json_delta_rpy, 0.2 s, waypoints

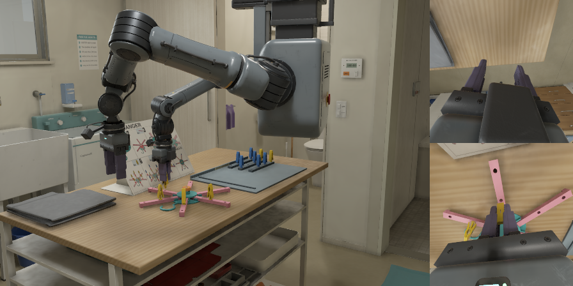R 535 -177 74, 0 0 -100, -22 -98 0, 14. L 495 235 207, 0 -1 -100, -85 53 0, 59. Base. Camera -199 1309 542, 32 -93 -20, -94 -33 -1

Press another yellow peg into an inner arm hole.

{"right": {"position": {"x": 1.1, "y": -0.3, "z": -1.9}, "grip": 0.00}, "left": {"position": {"x": -0.1, "y": 0.1, "z": 0.1}}}
